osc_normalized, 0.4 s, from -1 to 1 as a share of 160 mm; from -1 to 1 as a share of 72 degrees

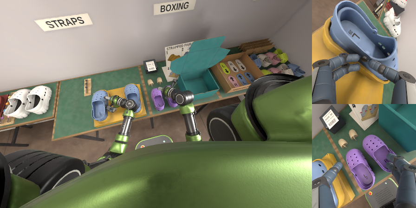R 447 -187 962, 54 -12 -84, -51 -84 -21, 105, tips 0 -62 145, 12 60 147, -12 60 147. L 480 276 882, 16 80 -58, 77 27 58, 17, tips 0 18 130, 12 -18 130, -12 -15 130. Base. Camera 89 -15 1620, 39 -10 -92, -25 -97 0

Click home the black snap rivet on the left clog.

[0.000, 0.000, 0.000, 0.000, 0.000, 0.000, -0.67, 0.000, 0.000, 0.000, 0.000, 0.000, 0.000, 0.000, 0.000, 0.000, 0.004, -0.055, 0.004, -0.033, -0.001, -0.021, 0.71, 0.000, 0.000, 0.000, 0.000, 0.000, 0.000, 0.000, 0.000, 0.000, 0.000, 0.000, 0.000]
